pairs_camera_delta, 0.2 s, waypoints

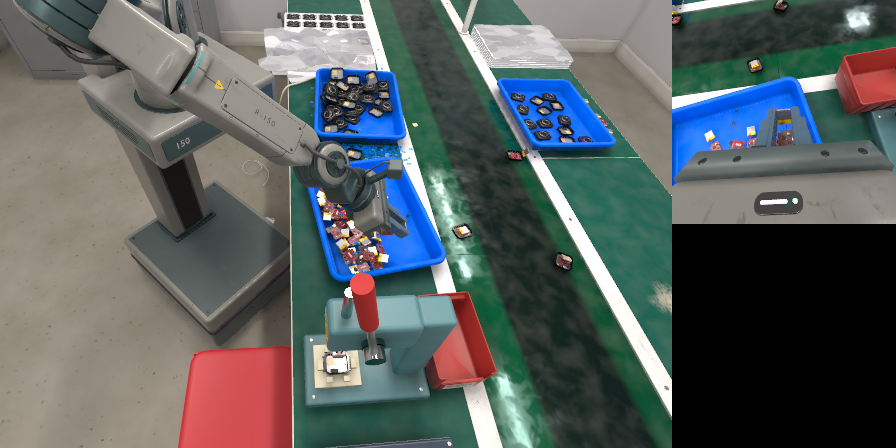R 124 4 741, 66 43 61, 3 80 -60, 18. Camera 696, 6 -61 -79

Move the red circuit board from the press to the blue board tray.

position x=+17 y=+4 z=+40 rotation rx=-0.2 ry=-1.6 rz=+1.2 grip=-6
